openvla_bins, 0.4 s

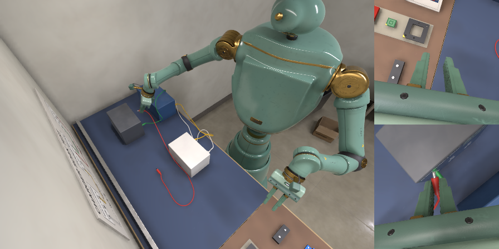R -256 -83 1118, -39 63 67, -15 -76 63, 10. L 308 294 732, -44 84 32, -70 -54 47, 24. Base. Camera 1778, -3 -63 -77

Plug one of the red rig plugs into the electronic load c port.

99 94 194 135 103 60 1 128 128 128 128 128 128 56 128 128 128
